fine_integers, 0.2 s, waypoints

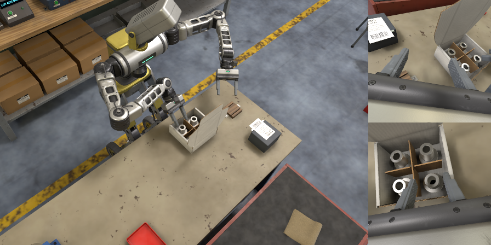R 429 -59 96, 66 -1 -75, -1 -100 0, 51. L 500 196 172, 64 -62 -46, -69 -72 0, 78. Base. Camera 1025 -786 1429, -35 45 -82, 70 70 8
42900,-5854,9608,29364,-211,10996,5055,49980,19623,17250,22185,-8995,13559,7827,0,0,0

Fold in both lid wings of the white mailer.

44680,-9052,12680,29634,4415,14023,7907,50409,16927,16083,22191,-8998,13557,7827,51,0,0
